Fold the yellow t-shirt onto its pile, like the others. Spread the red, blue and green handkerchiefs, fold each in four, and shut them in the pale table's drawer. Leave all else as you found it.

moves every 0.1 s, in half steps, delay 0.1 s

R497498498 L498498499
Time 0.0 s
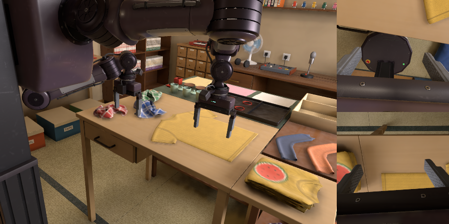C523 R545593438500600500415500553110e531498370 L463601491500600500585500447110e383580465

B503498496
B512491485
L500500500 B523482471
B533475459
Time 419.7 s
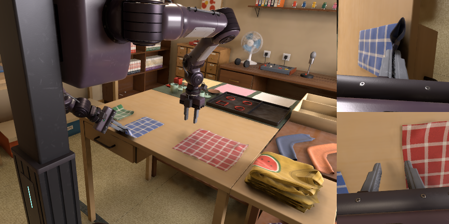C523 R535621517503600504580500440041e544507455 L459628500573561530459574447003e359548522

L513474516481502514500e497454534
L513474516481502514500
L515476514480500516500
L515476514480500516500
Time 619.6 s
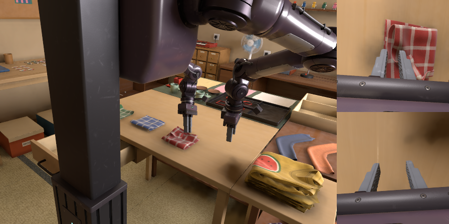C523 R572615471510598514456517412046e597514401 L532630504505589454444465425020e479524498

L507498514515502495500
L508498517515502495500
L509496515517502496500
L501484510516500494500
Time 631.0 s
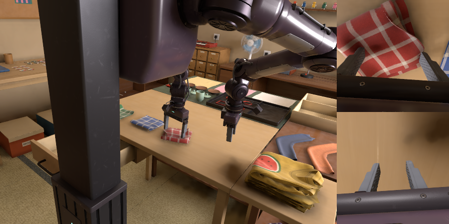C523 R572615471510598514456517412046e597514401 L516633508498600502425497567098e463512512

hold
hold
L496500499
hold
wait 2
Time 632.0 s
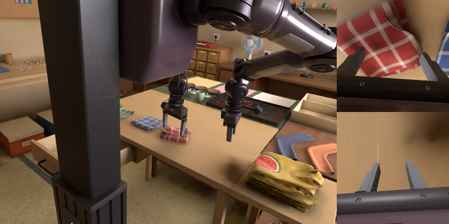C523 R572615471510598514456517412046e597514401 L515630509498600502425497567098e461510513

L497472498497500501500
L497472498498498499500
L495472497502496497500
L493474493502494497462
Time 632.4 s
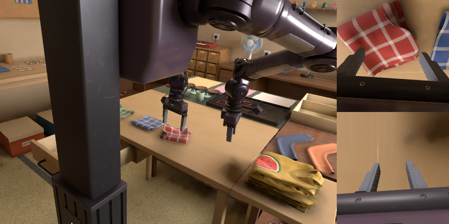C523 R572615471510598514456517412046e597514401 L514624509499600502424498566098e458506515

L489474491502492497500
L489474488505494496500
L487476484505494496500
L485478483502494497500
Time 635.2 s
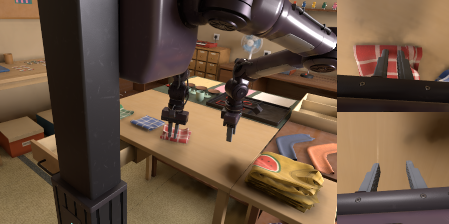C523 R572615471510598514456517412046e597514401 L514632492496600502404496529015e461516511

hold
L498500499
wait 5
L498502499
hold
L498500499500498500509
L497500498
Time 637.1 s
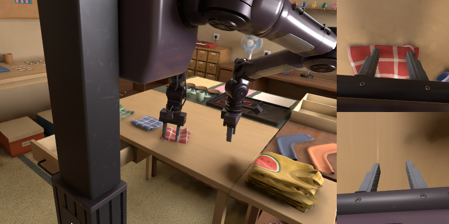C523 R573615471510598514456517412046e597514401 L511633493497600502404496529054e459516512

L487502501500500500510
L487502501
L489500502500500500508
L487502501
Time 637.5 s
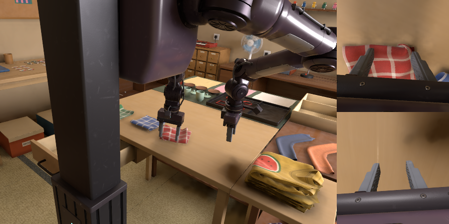C523 R572615471510598514456517412046e597514401 L509633493497600502404497529072e456516512

L487502501502500501509
L486502503
L489502502
L489502502
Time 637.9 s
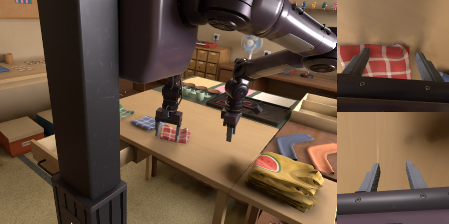C523 R572615471510598514456517412046e597514401 L507632494497600502404497529083e455515513

L489502502
hold
hold
hold
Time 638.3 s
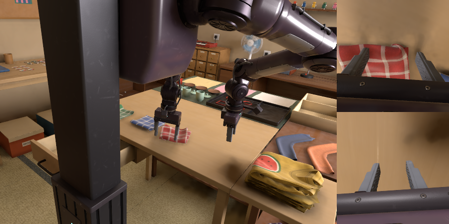C523 R572615471510598514456517412046e597514401 L506633494497600502404497529083e454515513

L496486499
L496472499500500500500
L497468501498500499500
L494470501498502499500
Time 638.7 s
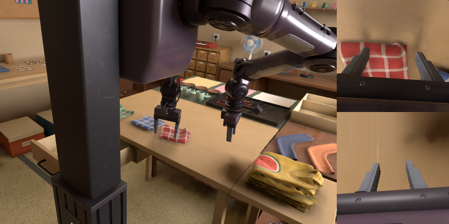C523 R572615471510598514456517412046e597514401 L506628495498600502404497529082e452513514

L493474503500504500500
L490476508501506498478
L484476513501510498500
L477478521501512498500
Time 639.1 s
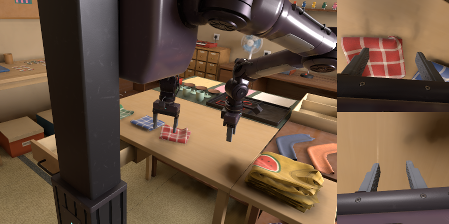C523 R572615471510598514456517412046e597514401 L504623496499600502406498534077e448509516

L470480528504510498500
L466482530504510498500
L465484532502512497500
L464488534501512498500
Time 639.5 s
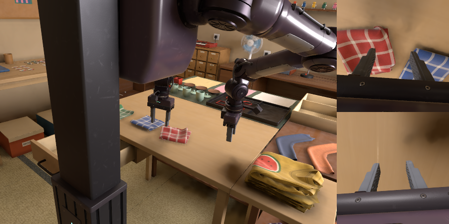C523 R572615471510598514456517412046e597514401 L497619503501600504409499542060e439504518

L465494532501510498500
L469498530501510498500e473482501
L469500530503510499500
L471500529503510499500
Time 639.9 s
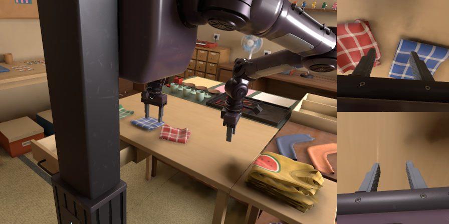C523 R572615471510598514456517412046e597514401 L490618511502600505413500549060e431500518

L471502526500510500500
L473502527500508500500e474504495
L474504526500508500500e471512493
L473508523500508500500
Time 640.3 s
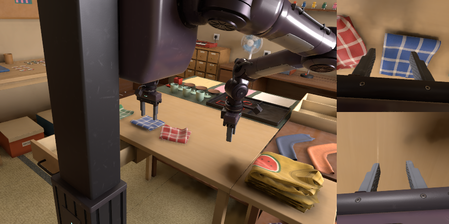C523 R572615471510598514456517412046e597514401 L484619517503600505416500555060e424501517

L476508522503506499500
L479508522503506499500
L481510519500506500500
L482508517500506500500
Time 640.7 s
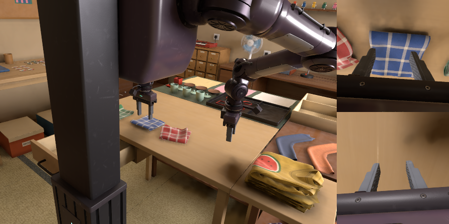C523 R572615471510598514456517412046e597514401 L479621522503600505419499559060e421501516

L489504510
hold
hold
hold
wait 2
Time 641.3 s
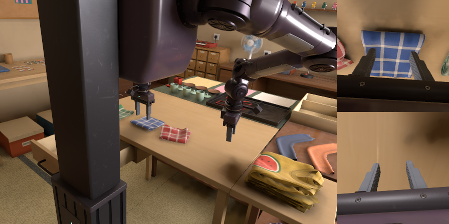C523 R572615471510598514456517412046e597514401 L477622524503600506420499560060e420501516

L501498496
hold
hold
L501498498
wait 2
L502502501
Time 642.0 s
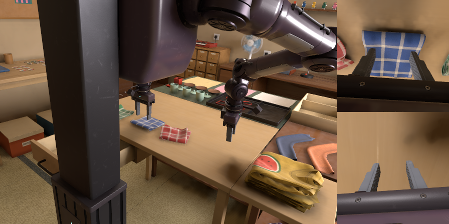C523 R572615471510598514456517412046e597514401 L478622524503600505420499560060e420501516

L504508505
L506512506
L505514508501498498500
L503514507
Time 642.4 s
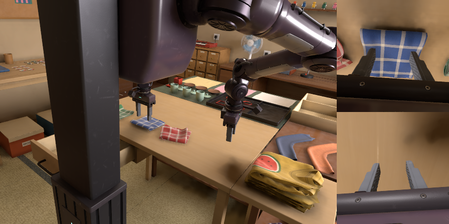C523 R572615471510598514456517412046e597514401 L479625525504600506420499560060e422503516

L504516505
L503518502
L502518501
L500516500
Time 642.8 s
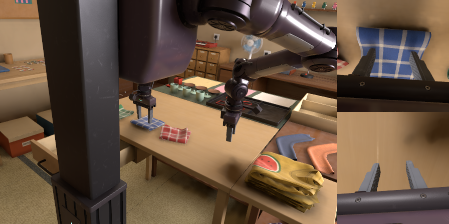C523 R572615471510598514456517412046e597514401 L479629526504600506420500560060e425505516

L500516500
L499514497
L501510498
L501506498
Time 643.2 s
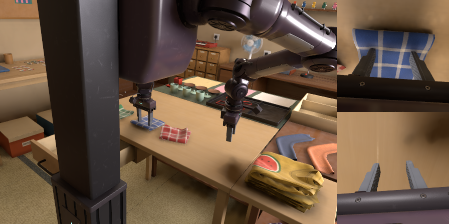C523 R572615471510598514456517412046e597514401 L479632527504600506420500560060e426507516

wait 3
L498498499
hold
L497498501
hold
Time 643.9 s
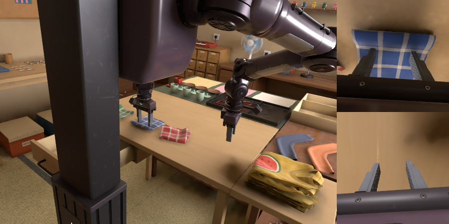C523 R572615471510598514456517412046e597514401 L479633527504600506420500560060e426507516

hold
L499498497
hold
L498498496
L493498493
L489498488
L487498484
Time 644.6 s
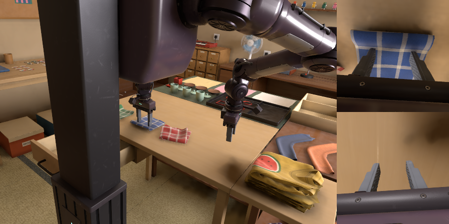C523 R572615471510598514456517412046e597514401 L478633526504600506420500560060e425507516

L485500483498500499500
L487500484e484506495
L485498486e483508494
L485498486
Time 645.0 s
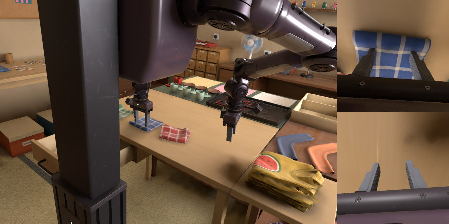C523 R572615471510598514456517412046e597514401 L475633523505600505420501560060e421508514

L487500484
L487498487
L489498488
L492498490
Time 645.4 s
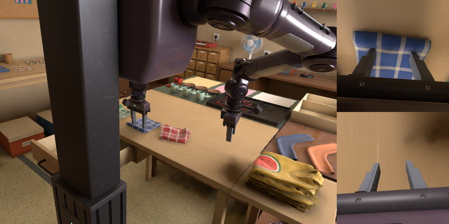C523 R572615471510598514456517412046e597514401 L472633520504600505420500560060e418507514

hold
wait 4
L501500498
hold
hold
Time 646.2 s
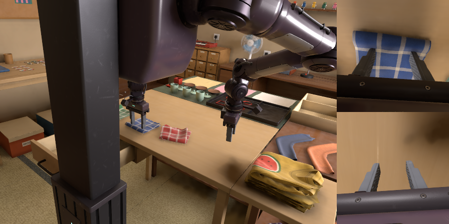C523 R572615471510598514456517412046e597514401 L472633520504600505420500560060e418507514

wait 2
L499500497
L499502497
L499502497502502501500
L494500494
L492500490
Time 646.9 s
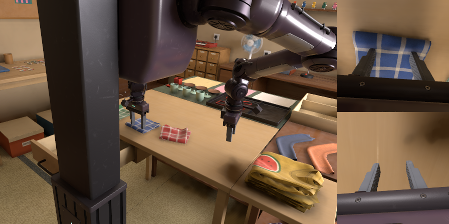C523 R572615471510598514456517412046e597514401 L471633519504600506420500560060e418508514

L489500488
L487500487
L489500488
L489500488
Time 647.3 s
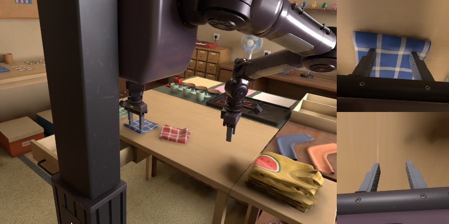C523 R572615471510598514456517412046e597514401 L469633517504600506420500560060e416507513

L489500488
L489500488
L489500488
L489500491
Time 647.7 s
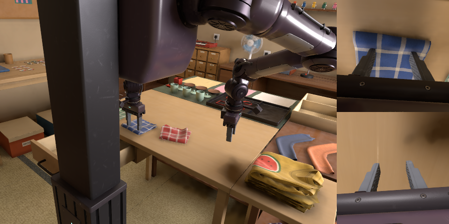C523 R572615471510598514456517412046e597514401 L467633515504600506420500560060e414507512

L494500494
hold
hold
L494500494
L490500489497500501500
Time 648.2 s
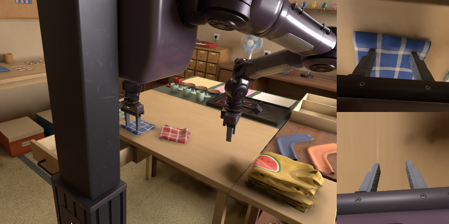C523 R572615471510598514456517412046e597514401 L466633515504600506420499560060e413507512

L489500488
L489500488497498501500
L487500484497498501500
L485500483496500502500
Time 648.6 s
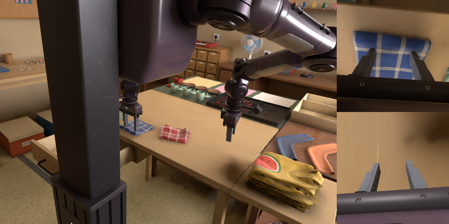C523 R572615471510598514456517412046e597514401 L464633512503600504420500560060e411507511

L484500485
L485500483496500502500
L483500482e490506493
L483500482496500502500e487510491
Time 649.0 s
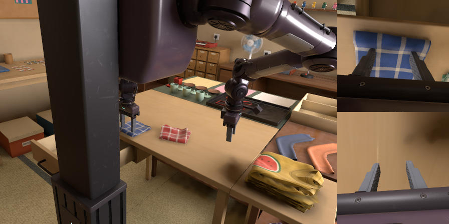C523 R572615471510598514456517412046e597514401 L460633509501600502420500560060e409507510

L482500484e492504495
L485500483496498502500
L485500483
L485500483496500502500
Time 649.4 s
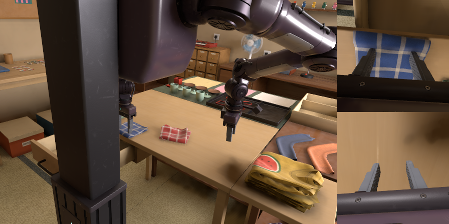C523 R572615471510598514456517412046e597514401 L457633506499600499420500559060e406507509

L484500485
L484500485497500501500
L485500486497500501500
L487500487496500502500
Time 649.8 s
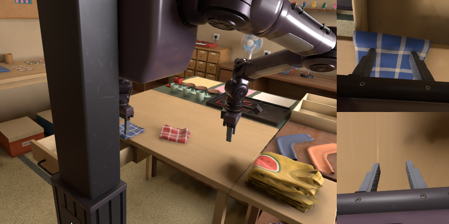C523 R572615471510598514456517412046e597514401 L453633503498600497420500560060e405506508

L489500488
L490500489
L494500491
hold
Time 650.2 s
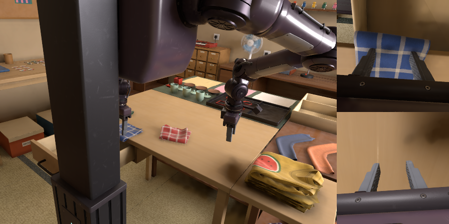C523 R572615471510598514456517412046e597514401 L451633501497600496420500560060e404506508

hold
hold
L499490497
L499480497
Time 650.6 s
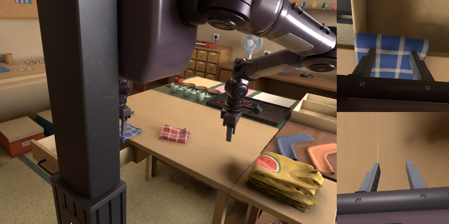C523 R572615471510598514456517412046e597514401 L451633500497600496420500560060e403506507

L500474500500496500500
L502474501501494498500
L504474501504492498500
L507474500505490496500
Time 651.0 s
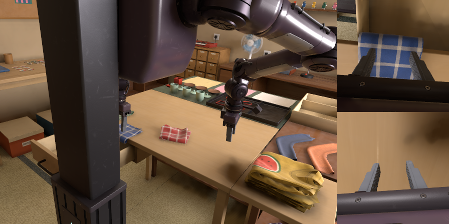C523 R572615471510598514456517412046e597514401 L451627501498600497417500556060e400503506

L510474499505488496500
L511474498505488496490
L512476496505488496500
L514478497506488494500
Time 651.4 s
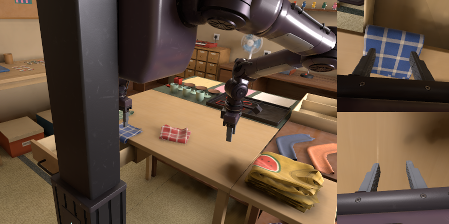C523 R572615471510598514456517412046e597514401 L453622501502600501413501549060e396501504

L517480496508490495500
L518484495505490496500
L518488495504490498500
L517490496504490498500
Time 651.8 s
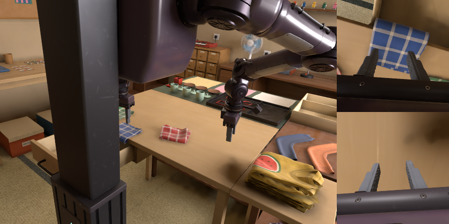C523 R572615471510598514456517412046e597514401 L457618500504600505409502541050e396501504

L517492496505492496500
L515496495504494498500
L508498495503496499500
hold
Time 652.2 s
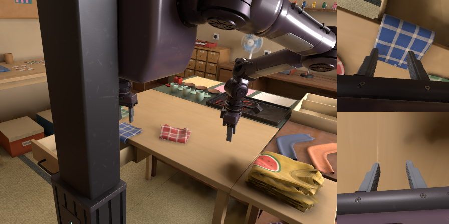C523 R572615471510598514456517412046e597514401 L460617500506600508407502537050e397501504

L499498497
hold
B499500500
B493504500
B481510500
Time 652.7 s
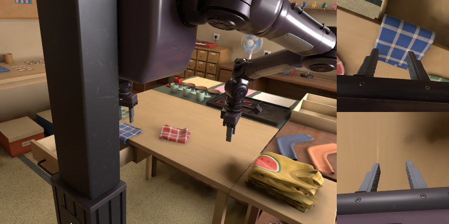C523 R572615470510598514456517412046e596514400 L459617500505600508407502537050e395501504

B468516500
B458521500
B451525501
B448526501
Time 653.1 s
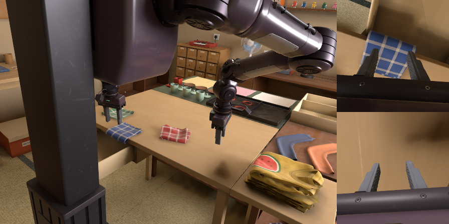C523 R554614461510598515456518412046e579514391 L441617490506600508407502537050e377501495

B450525500
B456522500
B465518500
B476512500
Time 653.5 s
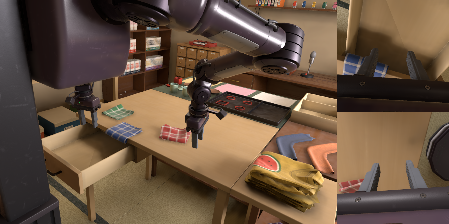C523 R533614451510598514456518412046e559514382 L421617480506599508407503537050e358501485

B489505500
B497506501
B498514500
B495527500
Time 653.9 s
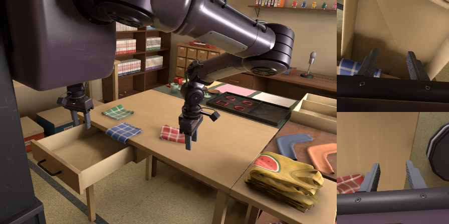C523 R530615451510598514456517412046e553514382 L418617480505600508407502537050e353501485

B492538500
R484490499499500497500 L482500498499500497500 B490547501
B489551501
B489553501
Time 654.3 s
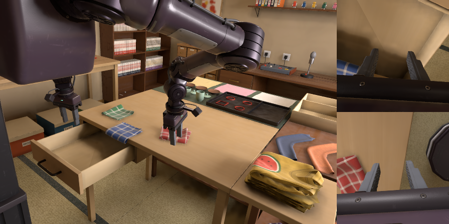C523 R510614460510598514457517412046e536514391 L397617488506599508407503536050e334501492

B489550500
B490545500
L505498496 B492538500
R502500494 B495528500
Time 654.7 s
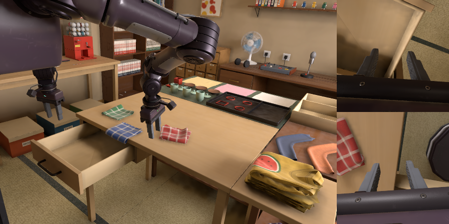C523 R491614469510598514457517412046e517514399 L379617497506600508407503536050e315501501

B497516500
hold
hold
hold
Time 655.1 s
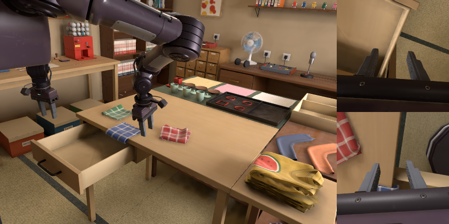C523 R488615470510598514457517412046e513514400 L375617499506600508407503536050e312501503

hold
hold
hold
hold
